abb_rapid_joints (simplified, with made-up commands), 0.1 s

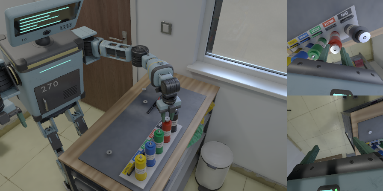R joints 125 68 -80 117 -72 108 -137, 375 -333 358, 9 1 -100, -17 99 0, 110. L joints 105 28 -90 51 90 -91 0, 629 294 182, 0 0 -100, 39 92 0, 36. Torso joints 490. Base. Camera 1141 -373 1025, -55 54 -64, 70 72 0
T_ROB_R: MoveAbsJ [125.1,67.6,-80.0,117.3,-72.5,108.0,-136.6], v10, fine, tool0;
T_ROB_R: g_MoveTo 110.0;
T_ROB_L: MoveAbsJ [105.0,28.5,-89.7,51.2,89.9,-90.9,-0.2], v10, fine, tool0;
T_ROB_L: g_MoveTo 36.0;
Set_torso [489.6];
Set_base [0.0,0.0,0.0];

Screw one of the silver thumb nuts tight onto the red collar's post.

T_ROB_R: MoveAbsJ [125.2,67.6,-79.9,117.3,-72.4,108.1,-136.6], v10, fine, tool0;
T_ROB_L: MoveAbsJ [105.7,28.5,-91.1,51.2,91.0,-90.5,26.5], v60, fine, tool0;
